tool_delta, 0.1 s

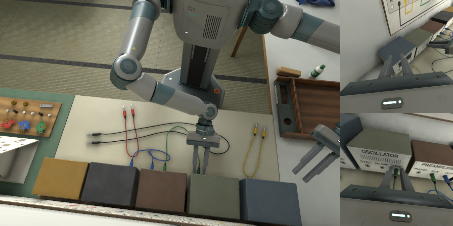R 126 872 123, -9 54 -84, -99 0 11, 28. L 443 704 92, -56 58 -60, -73 0 68, 28. Camera 925, 1 91 41, 100 -1 0

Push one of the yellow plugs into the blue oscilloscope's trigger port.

R500500497500500500500 L500501498500500500500
